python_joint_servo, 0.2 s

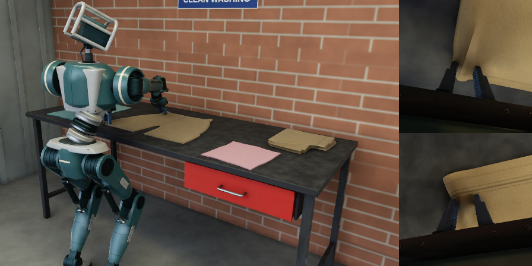R joints 83 -2 -103 37 70 -60 60, 698 -50 817, 49 -10 -87, -20 -98 0, 30. L joints 90 43 -107 127 -101 77 -107, 334 139 815, 0 0 -100, -20 -98 0, 30. Torso joints 327. Base. Camera -1366 -1130 1377, 89 35 -29, 37 -93 3
right.servo_j([1.456, -0.038, -1.800, 0.638, 1.227, -1.040, 1.050])
right.gripper.move(0.030)
left.servo_j([1.565, 0.757, -1.862, 2.218, -1.759, 1.337, -1.861])
left.gripper.move(0.030)
torso.move(0.327)
base.move(0.000, 0.000, 0.000)

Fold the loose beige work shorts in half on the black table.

right.servo_j([1.450, -0.038, -1.799, 0.629, 1.230, -1.041, 1.038])
right.gripper.move(0.025)
left.servo_j([1.560, 0.748, -1.863, 2.217, -1.765, 1.335, -1.852])
left.gripper.move(0.025)
